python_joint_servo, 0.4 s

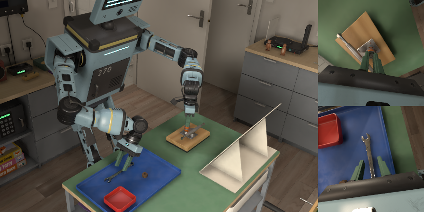R joints 89 37 -90 88 -125 103 143, 509 -317 834, -1 -53 -85, -100 -1 1, 38. L joints 98 20 -86 75 -100 87 -85, 562 104 894, -1 -1 -100, -65 76 0, 12. Torso joints 456. Base. Camera 1388 -1138 1862, -55 66 -51, 75 66 4
right.servo_j([1.558, 0.644, -1.578, 1.539, -2.188, 1.794, 2.493])
right.gripper.move(0.038)
left.servo_j([1.712, 0.350, -1.501, 1.303, -1.752, 1.512, -1.489])
left.gripper.move(0.012)
torso.move(0.456)
base.move(0.000, 0.000, 0.000)

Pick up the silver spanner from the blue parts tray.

right.servo_j([1.558, 0.645, -1.578, 1.540, -2.188, 1.794, 2.493])
left.servo_j([1.727, 0.355, -1.526, 1.310, -1.738, 1.492, -2.036])
left.gripper.move(0.006)
